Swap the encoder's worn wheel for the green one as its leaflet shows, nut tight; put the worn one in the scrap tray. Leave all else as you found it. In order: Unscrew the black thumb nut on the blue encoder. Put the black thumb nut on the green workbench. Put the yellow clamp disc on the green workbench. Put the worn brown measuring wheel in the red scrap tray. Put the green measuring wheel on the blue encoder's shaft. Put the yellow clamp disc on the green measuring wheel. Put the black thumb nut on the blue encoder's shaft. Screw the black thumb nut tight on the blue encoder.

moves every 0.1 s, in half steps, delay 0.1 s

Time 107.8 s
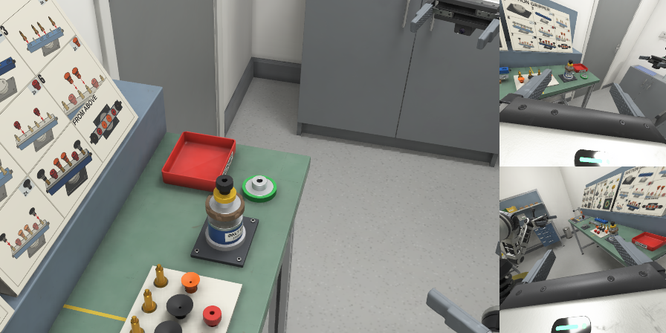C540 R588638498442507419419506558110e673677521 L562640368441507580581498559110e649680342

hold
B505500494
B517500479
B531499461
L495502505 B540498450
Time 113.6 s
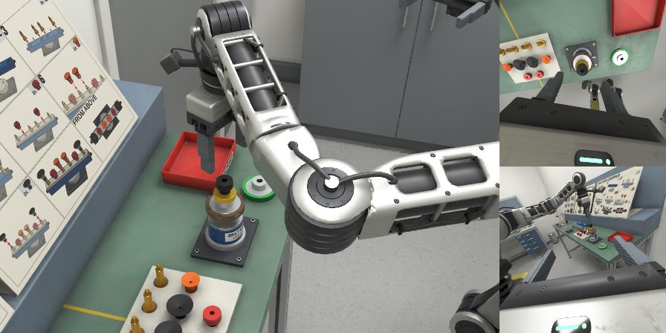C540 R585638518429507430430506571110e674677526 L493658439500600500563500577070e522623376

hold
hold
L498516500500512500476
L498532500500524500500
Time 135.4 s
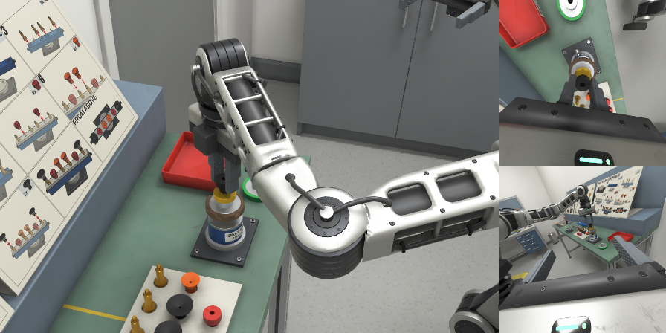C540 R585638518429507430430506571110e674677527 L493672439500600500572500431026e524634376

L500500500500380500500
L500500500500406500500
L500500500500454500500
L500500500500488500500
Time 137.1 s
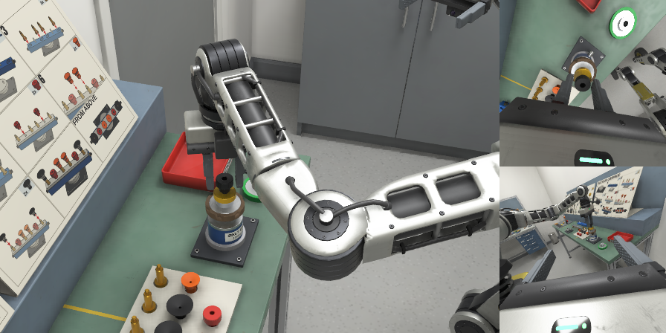C540 R585638518429507430430506571110e674677527 L493672439500600500599500512035e524635377

L500500500500606500500
L500498500500616500500
L500500500500618500500e499488494
L500500500500620500500
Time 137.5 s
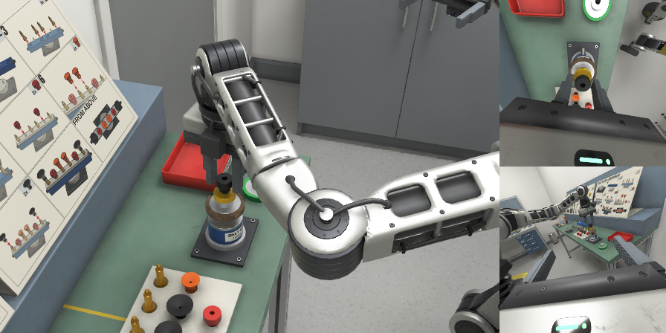C540 R585638518429507430430506571110e674677527 L493672439500600500584500446035e524634376

L500500500500620500500
L500500500500618500500
L500500500500618500500
L500500500500618500500
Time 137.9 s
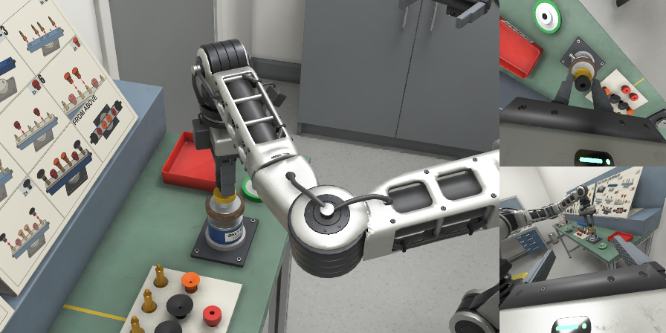C540 R585638518429507430430506571110e674677527 L493672439500600500512500401035e523632376

L500500500500618500500e499490496
L500500500500618500500
L500498500500620500500
L500500500500620500500
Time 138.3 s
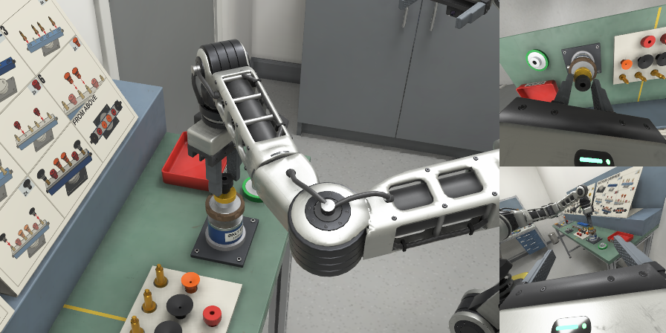C540 R585638518429507430430506571110e674677527 L493672439500600500431500428035e523631375

L500500500500618500500
L500500500500618500500e498488500
L500500500500618500500
L500500500500618500500
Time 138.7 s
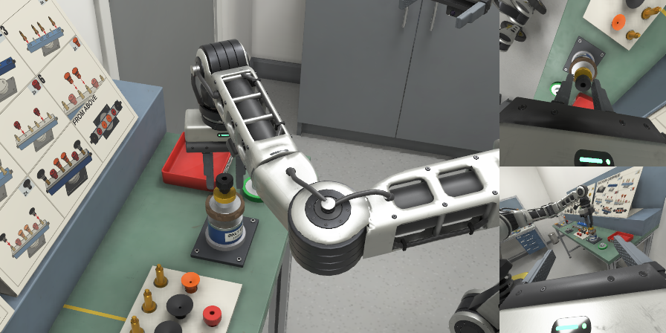C540 R585638518429507430430506571110e674677527 L493672439500600500400500509035e523630375

L500500500500618500500
L500500500500620502500
L500500500500620502500
L500500500500618500500
